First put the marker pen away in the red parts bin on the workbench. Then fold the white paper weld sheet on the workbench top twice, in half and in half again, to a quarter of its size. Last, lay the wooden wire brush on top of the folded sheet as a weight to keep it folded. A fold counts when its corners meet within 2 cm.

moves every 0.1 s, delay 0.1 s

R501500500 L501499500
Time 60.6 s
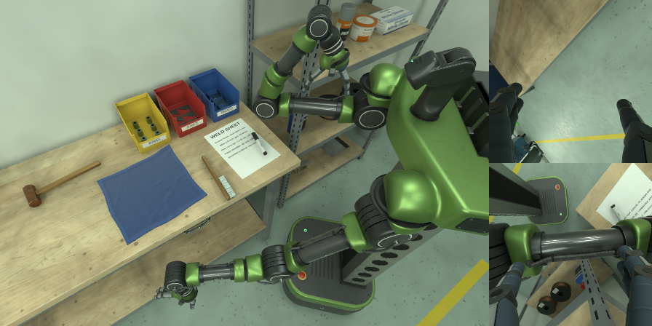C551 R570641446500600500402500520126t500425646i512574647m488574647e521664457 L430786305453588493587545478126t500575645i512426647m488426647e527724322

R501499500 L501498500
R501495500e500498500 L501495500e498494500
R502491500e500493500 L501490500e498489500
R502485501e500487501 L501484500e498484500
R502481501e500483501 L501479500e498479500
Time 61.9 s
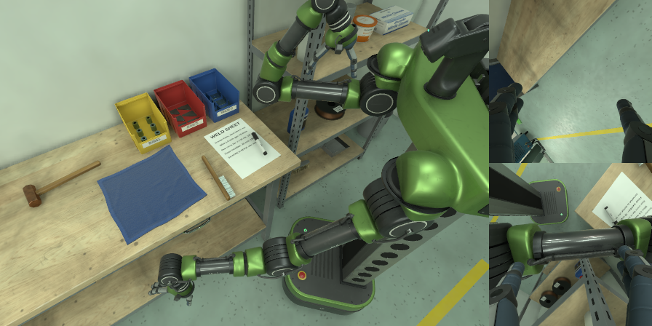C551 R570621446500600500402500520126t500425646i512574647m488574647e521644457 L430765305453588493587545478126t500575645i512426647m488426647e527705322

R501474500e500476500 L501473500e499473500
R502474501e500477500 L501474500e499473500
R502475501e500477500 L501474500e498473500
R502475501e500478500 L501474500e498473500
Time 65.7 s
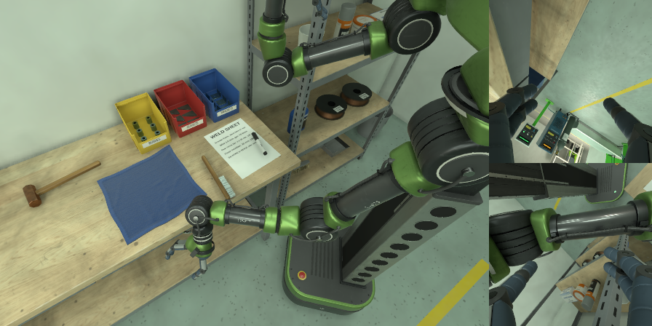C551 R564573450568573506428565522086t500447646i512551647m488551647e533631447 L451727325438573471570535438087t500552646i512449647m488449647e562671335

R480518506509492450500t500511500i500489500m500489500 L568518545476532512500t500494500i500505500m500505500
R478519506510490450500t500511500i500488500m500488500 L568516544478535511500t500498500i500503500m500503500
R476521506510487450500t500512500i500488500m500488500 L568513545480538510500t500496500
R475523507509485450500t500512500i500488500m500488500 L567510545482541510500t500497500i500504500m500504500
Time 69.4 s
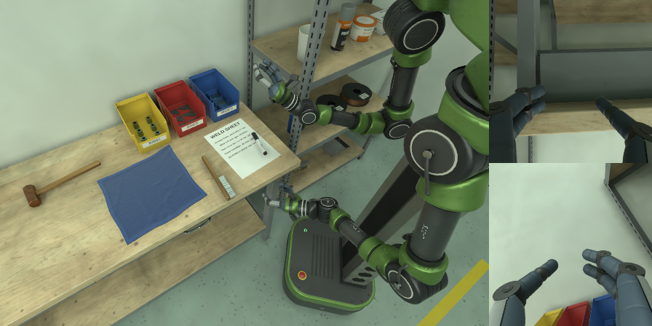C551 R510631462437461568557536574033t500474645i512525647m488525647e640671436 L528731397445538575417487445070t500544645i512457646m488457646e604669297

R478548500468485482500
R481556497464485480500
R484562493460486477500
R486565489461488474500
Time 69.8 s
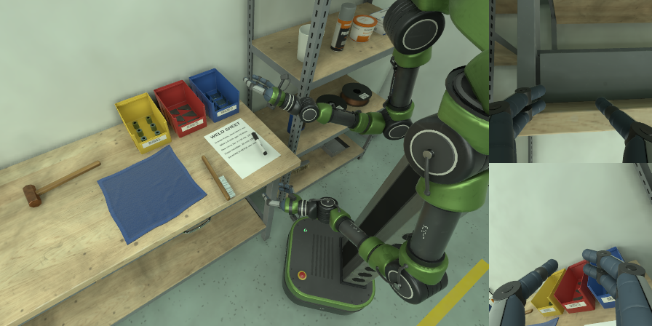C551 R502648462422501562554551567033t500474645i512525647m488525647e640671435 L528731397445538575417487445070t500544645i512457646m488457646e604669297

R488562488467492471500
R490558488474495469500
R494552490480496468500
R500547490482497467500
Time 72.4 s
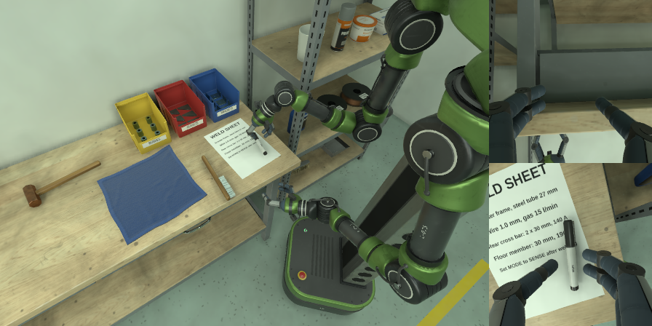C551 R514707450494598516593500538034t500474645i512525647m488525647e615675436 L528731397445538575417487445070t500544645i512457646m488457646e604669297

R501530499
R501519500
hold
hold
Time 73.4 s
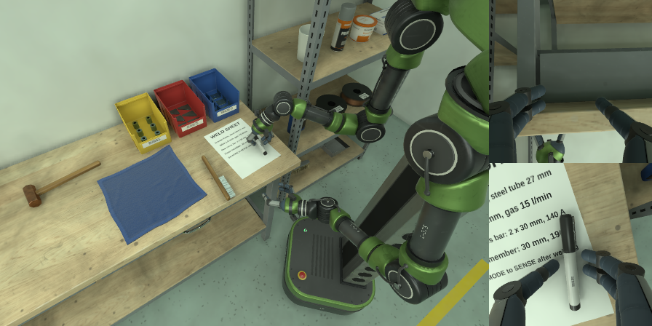C551 R514713450494599516592500538026t500478644i512521646m488522646e617675436 L528731397445538575417487445070t500544645i512457646m488457646e604669297

Rt500508497i500493498m500493498
Rt500506499i500494499m500494499
Rt500496503i500502502m500501502
Rt500493503i500500502m500503502
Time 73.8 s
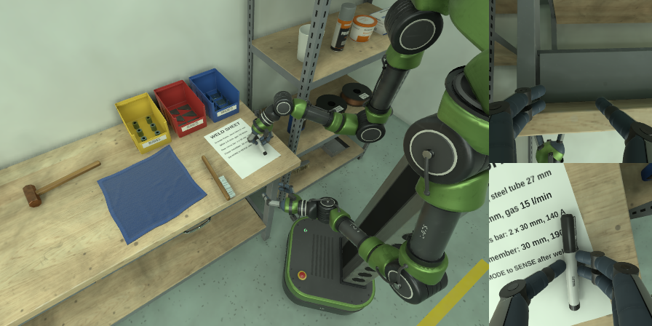C551 R514712450493598516592500538014t500485643i512515645m488516645e617675436 L528731397445538575417487445070t500544645i512457646m488457646e604669297

Rt500497501i500502501m500502501
Rt500505499i500497499m500496499
Rt500502501i500498501m500498501
Rt500502501i500497501m500497501
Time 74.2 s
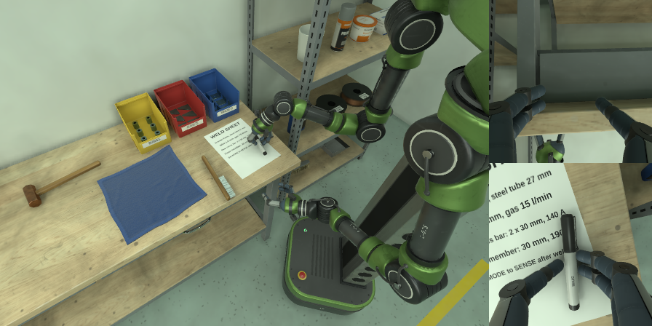C551 R514713450493598516592500538015t500483645i512515646m488516646e618675436 L528731397445538575417487445070t500544645i512457646m488457646e604669297

Rt500502501i500497501m500497501
Rt500504500i500495500m500495500
Rt500499500i500500499m500494500
Rt500504499i500496499m500496499
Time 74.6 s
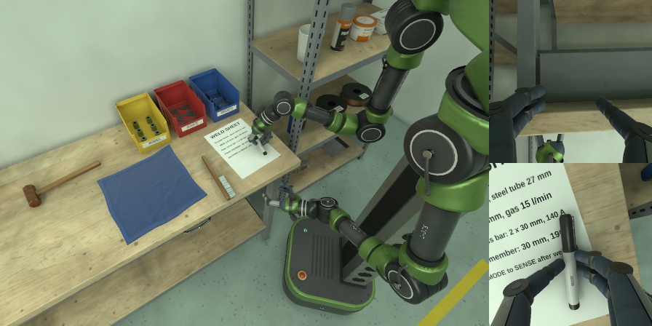C551 R514712450493598516592500538013t500484646i512513647m488514647e617675436 L528731397445538575417487445070t500544645i512457646m488457646e604669297

Rt500509497i500493498m500493497
Rt500513495i500490497m500491496
hold
hold
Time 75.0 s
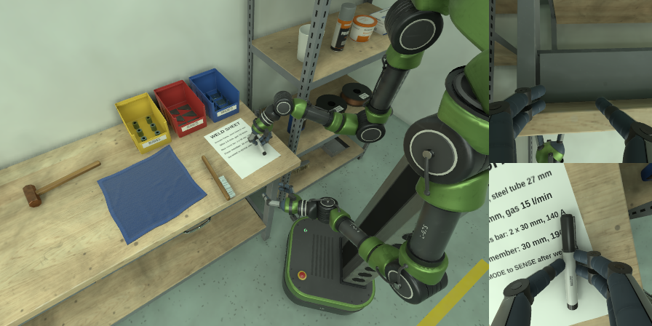C551 R514712450493598516593500538010t500485645i512512647m488513647e617675436 L528731397445538575417487445070t500544645i512457646m488457646e604669297

hold
R501486500
R500471500
R498450500
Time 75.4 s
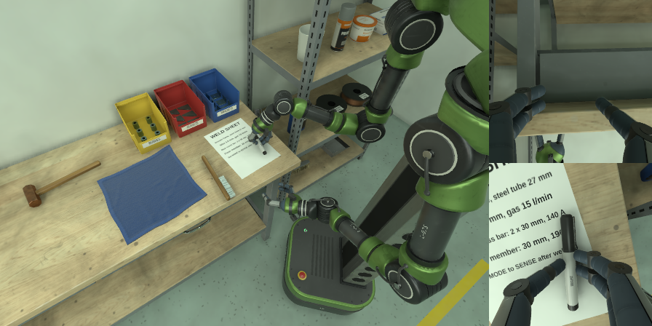C551 R514709450493598516593500538010t500485645i512512647m488513647e617675436 L528731397445538575417487445070t500544645i512457646m488457646e604669297

R495438502500499500500
R483432506501498500500
R468435512503497501500
R451446518504496501500
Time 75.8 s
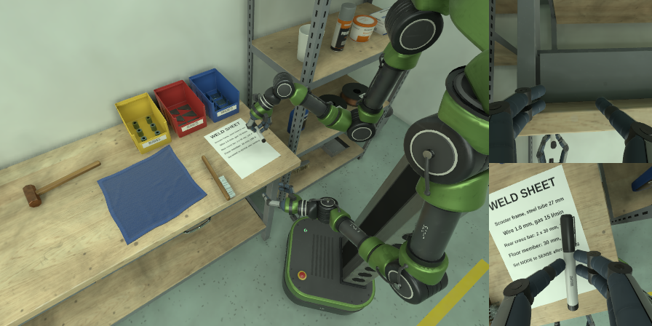C551 R509688451492598517592500540010t500485645i512512647m488513647e604675438 L528731397445538575417487445070t500544645i512457646m488457646e604669297

R440459523504495502500
R432470526503495502500
R429477527503495502500
R428479527504495502500
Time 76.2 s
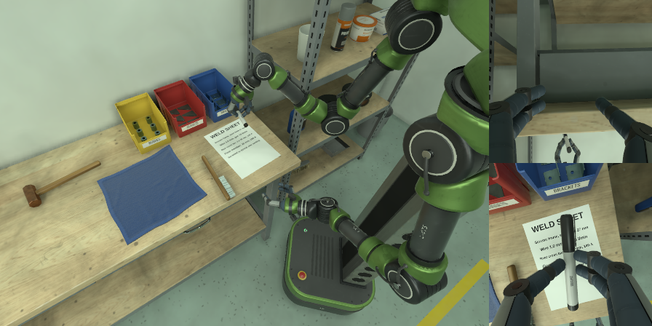C551 R483675461489597521589500546010t500485645i512512647m488513647e579669443 L527731397445538574417487445070t500544645i512457646m488457646e604669297

R428481527504495503500
R427482528504495503500
R427485528504496503500
R426492528504496503500
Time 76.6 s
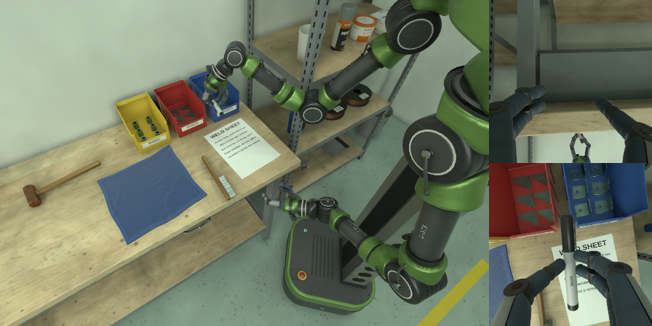C551 R458670470486596525586499550010t500485645i512512647m488513647e558657448 L528731397445538574417487445070t500544645i512457646m488457646e604669297

R427502528504496503500
R431515527504496503500
R439528525503496503500
R455543521503497503500
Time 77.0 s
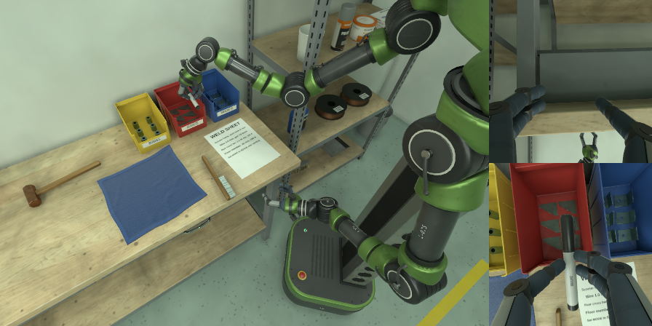C551 R434675479483595528584499554010t500485645i512512647m488513647e542642453 L527731397445538574417487445070t500544645i512457646m488457646e604669297

R470555518
R483563514
R491564511
R496556507
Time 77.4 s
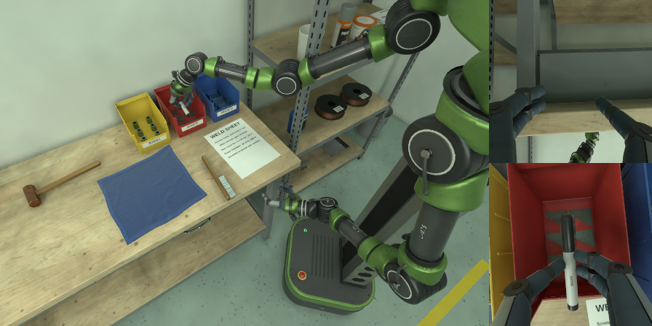C551 R428692484482594529584499555010t500485645i512512647m488513647e536634456 L528731397445538574417487445070t500544645i512457646m488457646e604669297

R500546504
R501535502
R503525500e478456507
R504513500e481460505
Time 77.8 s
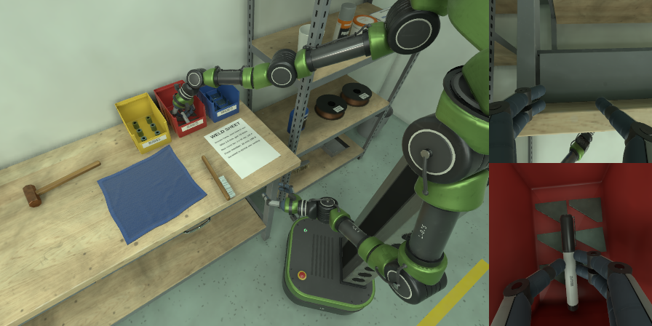C551 R427706485481594529583500555010t500485645i512512647m488513647e531623458 L528731397445538575417487445070t500544645i512457646m488457646e604669297

R505505499e489475503
Re496490501
hold
hold
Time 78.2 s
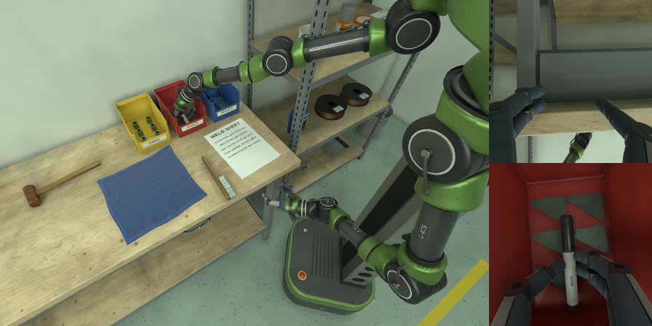C551 R427708485481594529584500555010t500485645i512512647m488513647e528617459 L528731397445538575417487445070t500544645i512457646m488457646e604668297

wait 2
Rt500509497i500493497m500493497
Rt500503499i500497499m500497499
Rt500499500i500501500m500501500
Rt500498500i500502500m500502500
Rt500497500i500503500m500503500
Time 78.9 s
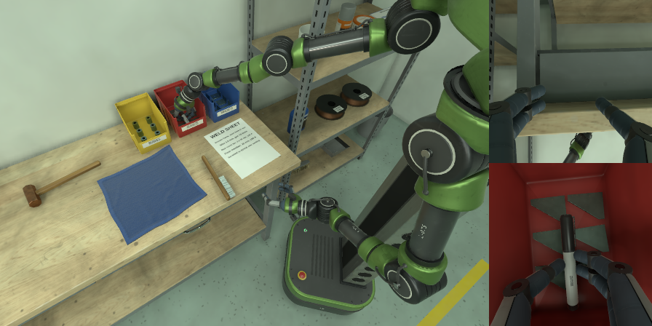C551 R427708485481594529584500555014t500483645i512514647m488515647e528617459 L528731397445538575417487445070t500544645i512457646m488457646e604668297

Rt500496500i500504500m500504500
Rt500495500i500508500m500507500
Rt500496500
hold
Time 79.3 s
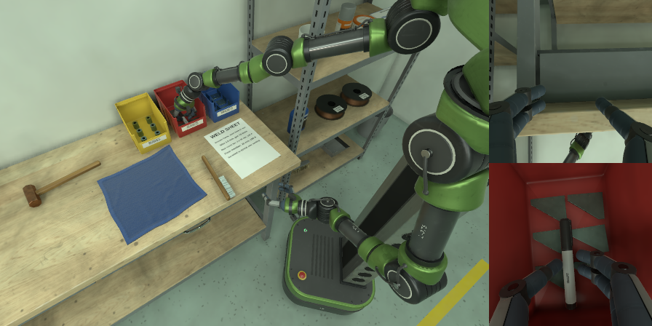C551 R427708485481594529584500555023t500479645i512519647m488520647e528617459 L528731397445538575417487445070t500544645i512457646m488457646e604668297

hold
R502498499
R500494499e511525497
R503488498e521545494
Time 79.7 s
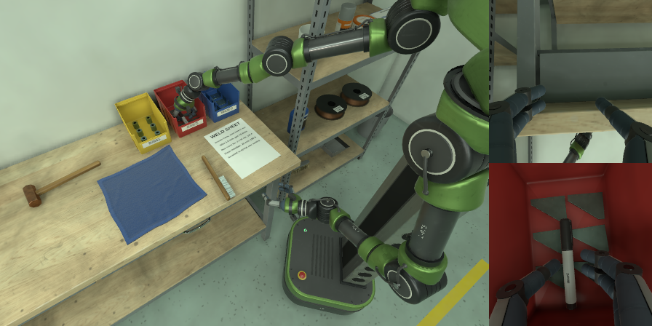C551 R427707485481594529583500555027t500477646i512522647m488522647e528618458 L528731397445538575417487445070t500544645i512457646m488457646e604669297

R505484498e523547493
R506481498e518532495
R504480498
R503471497
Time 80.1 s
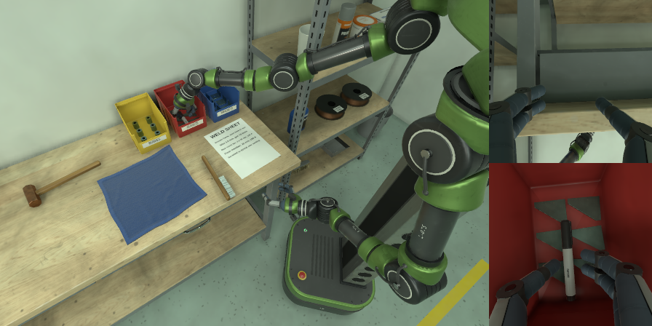C551 R428701484481594529584500555028t500477646i512522647m488522647e535632456 L528731397445538575417487446070t500544645i512457646m488457646e604669297

R505455495
R506440493
R507432492
R514434490499500499500
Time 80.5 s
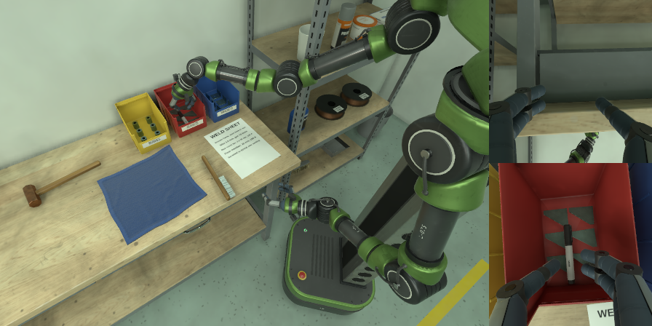C551 R430682482481594529583500555028t500477646i512522647m488522647e539637455 L528731397445538575417487445070t500544645i512457646m488457646e604669297

R525441487497499497500
R540457484494499495500t500494500i500506500m500506500
R554476482491498493500
R563492481490498492500t500495500
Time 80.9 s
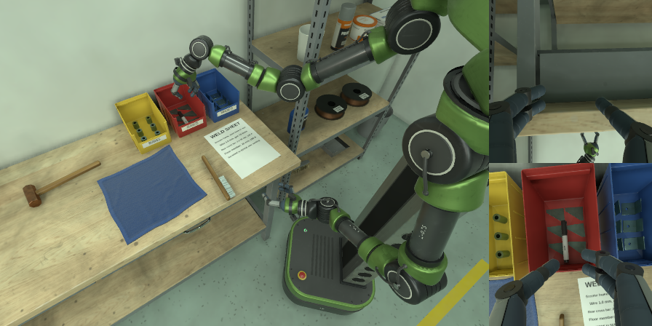C551 R443669476485597522583500556037t500472646i512527647m488527647e543643454 L528731397445538575417487446070t500544645i512457646m488457646e604669297

R567501481489497492500
R568507481489497491500t500493500i500506500m500507500
R567512481488497491500t500485500i500514500m500515500
R563521481489497491500t500478500i500521500m500522500
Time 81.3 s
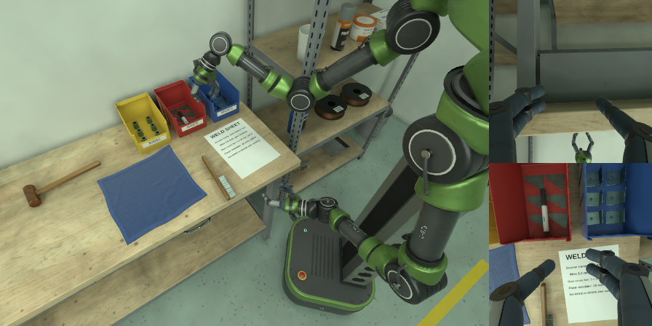C551 R466671470494599509581500559058t500462646i512536647m488537647e555654453 L528731397445538575417487446070t500544645i512457646m488457646e604669297

R558532483490498492500t500475500i500526500m500525500
R546544486492498494500t500474499i500527499m500524499
R530556491495499496500t500475500i500521500m500520500
R516559495
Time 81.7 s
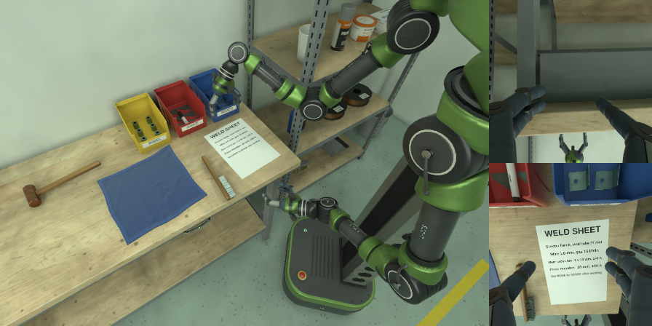C551 R480686465500600501579499561120t500429646i512567647m488566648e568663451 L528731397445538575417487446070t500544645i512457646m488457646e604669297

R507555498t500492499i500509499m500511499
R503540499499500499500
R501523500
hold
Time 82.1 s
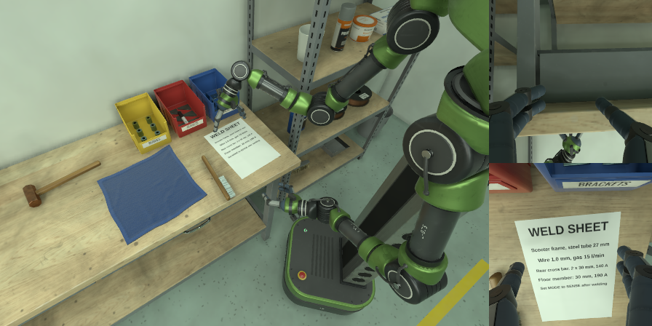C551 R481699465502600500579499561126t500425645i512573646m488574647e573666450 L527731397445538575417487445070t500544645i512457646m488457646e604669297

Ri500501500
hold
hold
R501510499
R501522499
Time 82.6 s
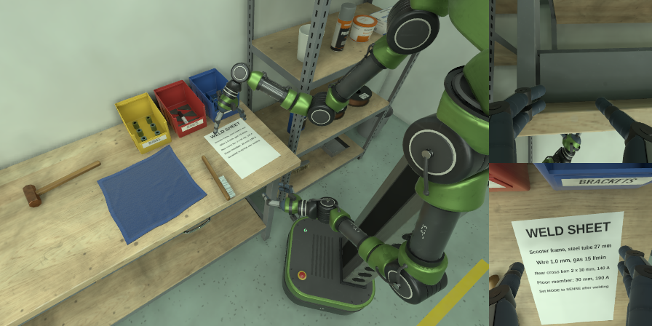C551 R481700465501600500579499561126t500425645i512574646m488574646e573666449 L528731397445538575417487445070t500544645i512457646m488457646e604669297

R501531500
R501533500
R501529500
R501522500
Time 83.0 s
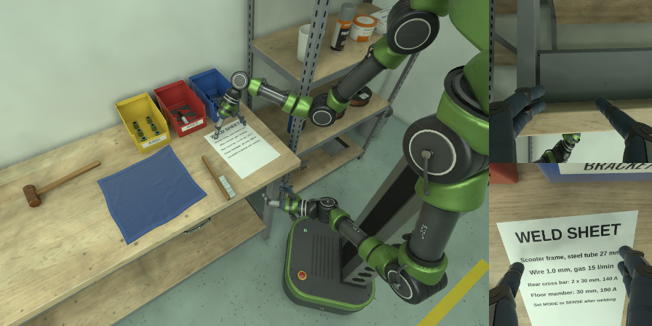C551 R481711465502600499579499561126t500425645i512574646m488574646e575667449 L528731397445538575417487445070t500544645i512457646m488457646e604669297

R501513500
hold
hold
hold
